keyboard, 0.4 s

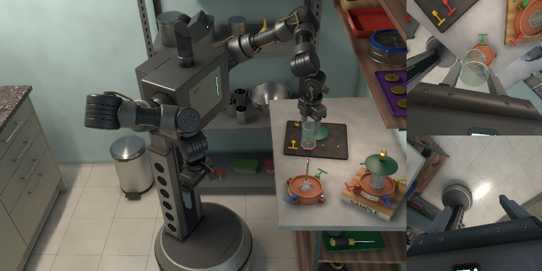R -103 1003 958, 0 100 0, -58 0 -82, 110. L 327 1032 1296, -1 100 0, 49 1 -87, 56. Base. Camera 1321, -6 62 78, 100 9 0

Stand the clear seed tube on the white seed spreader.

L> a11 r2 s61 x3
